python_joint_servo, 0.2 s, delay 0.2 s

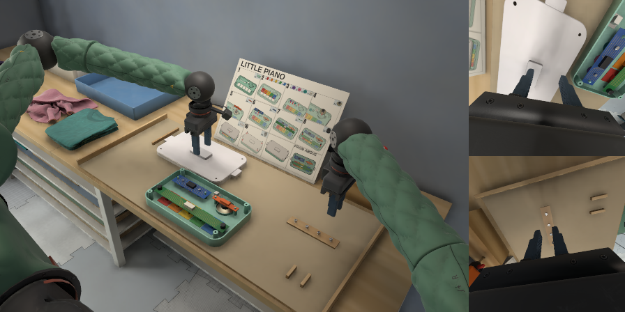R joints 107 58 -101 110 99 -90 -42, 726 -314 130, 0 0 -100, -100 -6 0, 22. L joints 107 44 -106 111 -80 82 -14, 724 159 91, 0 0 -100, -98 -20 0, 51. Torso joints 460. Camera 33 -596 802, 60 54 -59, 67 -74 1
right.servo_j([1.867, 1.012, -1.758, 1.925, 1.733, -1.571, -0.733])
right.gripper.move(0.022)
left.servo_j([1.874, 0.767, -1.843, 1.934, -1.392, 1.435, -0.243])
left.gripper.move(0.051)
torso.move(0.460)

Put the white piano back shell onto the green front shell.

left.servo_j([1.851, 0.802, -1.852, 1.881, -1.414, 1.432, -0.459])
